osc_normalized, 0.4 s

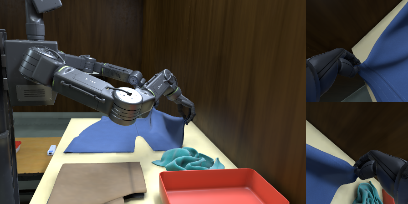R 635 -166 135, 6 -1 -100, 98 -19 6, 0, tips 11 41 101, 18 50 105, 4 50 105, -11 44 103, -23 46 92. L 645 270 74, 5 -1 -100, -98 19 -5, 0, tips 12 -42 101, 20 -51 106, 3 -51 106, -10 -44 102, -24 -46 92. Base. Camera 130 -1120 454, 34 91 -23, 94 -34 4

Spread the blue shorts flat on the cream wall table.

[-0.287, 0.052, 0.240, -0.009, -0.039, 0.001, 1.00, 0.000, 0.000, 0.000, 0.000, 0.000, 0.000, 0.000, 0.000, 0.000, 0.000, 0.000, 0.000, 0.000, 0.000, 0.000, -0.088, 0.018, 0.091, -0.010, -0.045, 0.001, 1.00, 0.000, 0.000, 0.000, 0.000, 0.000, 0.000, 0.000, 0.000, 0.000, 0.000, 0.000, 0.000, 0.000, 0.000, 0.000, 0.000, 0.000, 0.000]
